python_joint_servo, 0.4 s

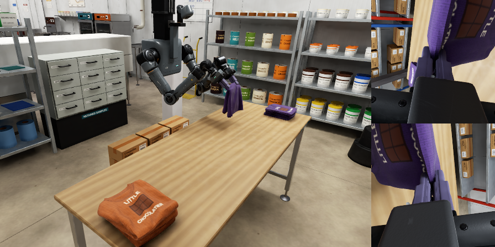R joints 30 -10 -15 110 6 -92 -85, 622 -67 283, 72 24 -65, 67 1 74, 8. L joints 34 0 -24 110 0 -94 -67, 621 63 281, 74 -12 -66, -67 -1 -74, 8. Torso joints 409. Base. Camera 1362 -1579 730, -53 75 -40, 81 59 2
right.servo_j([0.517, -0.172, -0.262, 1.922, 0.105, -1.600, -1.487])
right.gripper.move(0.008)
left.servo_j([0.586, -0.007, -0.413, 1.912, -0.005, -1.635, -1.164])
left.gripper.move(0.008)
torso.move(0.409)
base.move(0.000, 0.000, 0.000)

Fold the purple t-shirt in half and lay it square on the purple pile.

right.servo_j([0.517, -0.171, -0.261, 1.922, 0.105, -1.600, -1.488])
right.gripper.move(0.007)
left.servo_j([0.587, -0.009, -0.412, 1.910, -0.005, -1.633, -1.164])
left.gripper.move(0.007)
base.move(0.001, 0.099, 0.061)
